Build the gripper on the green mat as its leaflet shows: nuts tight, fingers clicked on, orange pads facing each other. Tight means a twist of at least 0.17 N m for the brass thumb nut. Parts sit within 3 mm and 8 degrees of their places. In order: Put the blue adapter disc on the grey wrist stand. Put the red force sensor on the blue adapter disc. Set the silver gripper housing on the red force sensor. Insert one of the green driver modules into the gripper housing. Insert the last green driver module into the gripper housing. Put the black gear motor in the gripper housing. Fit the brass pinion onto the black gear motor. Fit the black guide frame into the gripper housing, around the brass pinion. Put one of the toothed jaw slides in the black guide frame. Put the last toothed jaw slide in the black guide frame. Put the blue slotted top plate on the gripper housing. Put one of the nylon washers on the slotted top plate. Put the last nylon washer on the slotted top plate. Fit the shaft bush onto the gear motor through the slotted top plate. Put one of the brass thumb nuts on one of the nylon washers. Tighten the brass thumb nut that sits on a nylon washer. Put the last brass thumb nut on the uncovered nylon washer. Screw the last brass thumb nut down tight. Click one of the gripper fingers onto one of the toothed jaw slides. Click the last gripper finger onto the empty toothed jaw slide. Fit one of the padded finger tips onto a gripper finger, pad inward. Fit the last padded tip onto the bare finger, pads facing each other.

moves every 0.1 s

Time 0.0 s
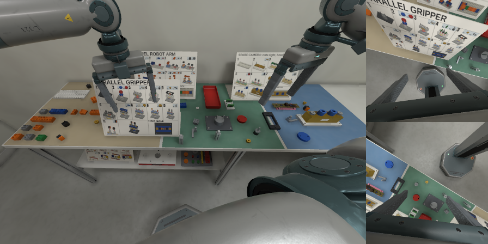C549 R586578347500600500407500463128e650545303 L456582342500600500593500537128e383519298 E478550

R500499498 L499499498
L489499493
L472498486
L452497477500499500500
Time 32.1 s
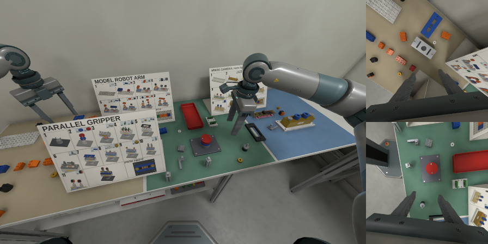C546 R557608350499600501504499600074e631558316 L364607358501600499546500589076e340545277 E500546

R577455490e547477451 L453553524501445501500
R577455489e543469449 L457547522501451501500
R577456489e539472449 L463541519501458501500
R576456489e533476451 L471532515501466501500
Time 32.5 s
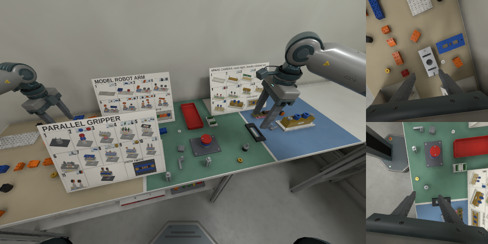C546 R579596348500600500504500600074e646549299 L352621365501600499499501600076e342550280 E500546

R573458490 L479523511501474501500
R566462490 L487514507501484501500
R558466491e516486468 L493507504
R546473493e511486476 L498502501501497501500
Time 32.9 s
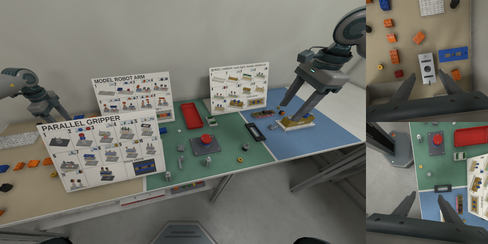C546 R600583345499600500504500600074e654544285 L346627368500600500476501597076e343551283 E500546

R536479495e508489482 L499500500
R522487496
hold
hold
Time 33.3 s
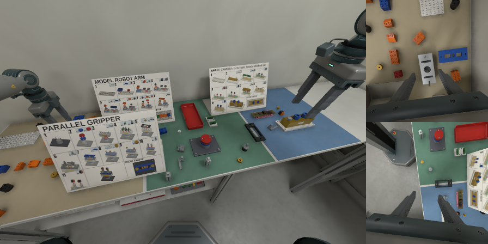C546 R609578344500600500504500600074e657542280 L346628368500600500475500597076e342552283 E500546

hold
R501499499 L501499499
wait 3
L501498499
hold
hold
L501510499
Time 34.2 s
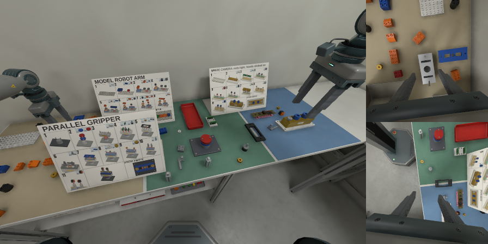C546 R610578344500600500504500600074e657542280 L346628368500600500475500597076e343552283 E500546

L500523499
L500534500
L500539500
L500539500
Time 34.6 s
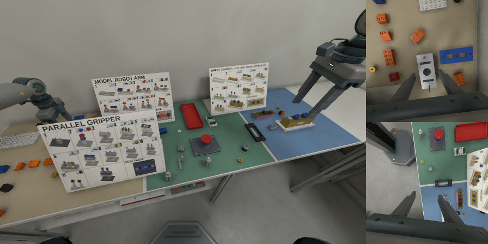C546 R610578344500600500504500600074e657542280 L346638368500600500475500597076e343555284 E500546

L501536499
L500529498
L500521498
L500512499
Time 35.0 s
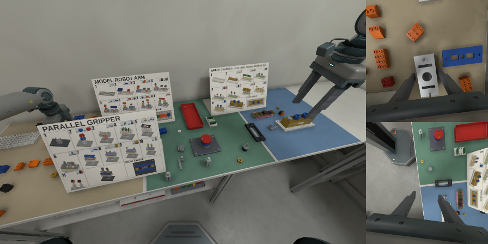C546 R610578344500600500504500600074e657542280 L346648368500600500475500597076e344559285 E500546

L501506499
hold
hold
hold
L500499499500500500460
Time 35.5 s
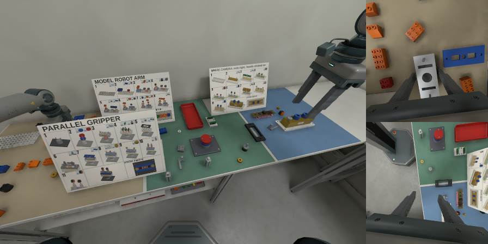C546 R610578344500600500504500600074e657542280 L346649368500600500475500597076e344559286 E500546

L500499499500500500460
L500499499500500500460
L500499499500500500490
L500499499500500500490
L500499499500500500490
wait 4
L500484499e500492501
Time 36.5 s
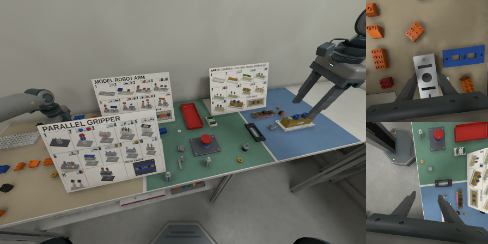C546 R610578344500600500504500600074e657542280 L346649368500600500475500597058e344559286 E500546

L501467499e499486500
L502443500
L506426498
L519421496
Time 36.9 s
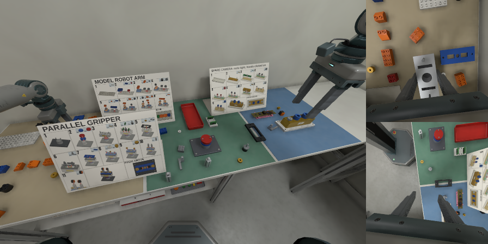C546 R610578344500600500504500600074e657542280 L347636368500600500475500597058e343554284 E500546

L536424495
L554435493
L567444492e505481508
L574452491e507481511
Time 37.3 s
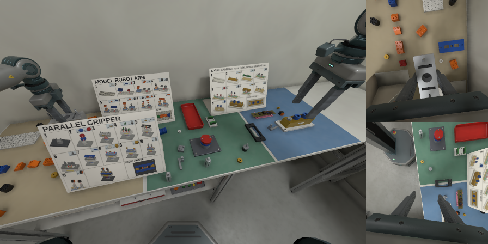C546 R610578344500600500504500600074e657542280 L360615367500600500475500597058e343548283 E500546

L578455490500501499500e510482517
L579456490e513480521
L579457489
L579457490
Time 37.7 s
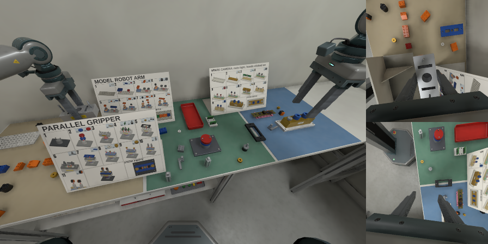C546 R610578344500600500504500600074e657542280 L385601364500600501476499597058e346541288 E500546

L579457490
L580457490499501500500
L580457489e532473538
L580458489e536469538
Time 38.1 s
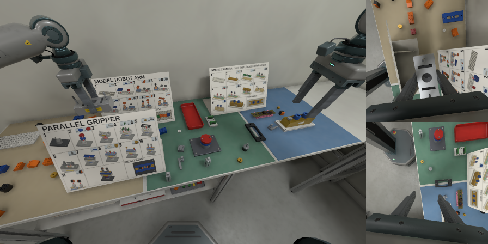C546 R610578344500600500504500600074e657542280 L409588361500600500476500597058e353534298 E500546

L581461489
L583467489
L585474489500501499500
L586483489e553478541
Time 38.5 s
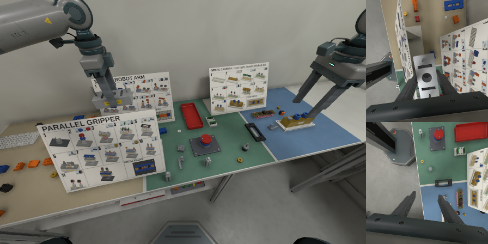C546 R609578344500600500504500600074e656542280 L432578359499600500477500597058e366525310 E500546

L587489489e556479539
L587492488e561480538
L587494488e565482536
L587494488500501500500e569484534
